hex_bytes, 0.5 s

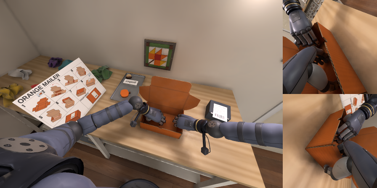R 234 630 335, 11 87 48, -96 -4 29, 14, tips 17 34 122, 21 63 125, 4 63 124, -12 61 122, -28 63 109. L 84 646 362, 10 97 21, -95 3 31, 61, tips 14 -7 124, 20 -83 125, 4 -84 125, -12 -85 122, -28 -87 109. Base. Camera 663, 0 73 68, 100 0 0

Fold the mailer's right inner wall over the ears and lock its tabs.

7AF7DB8267E05B17E5D257FC7D780680681E8008008117FF80081180180080C800800800800800800800645800800800800800800800800800800800800800800800800800800
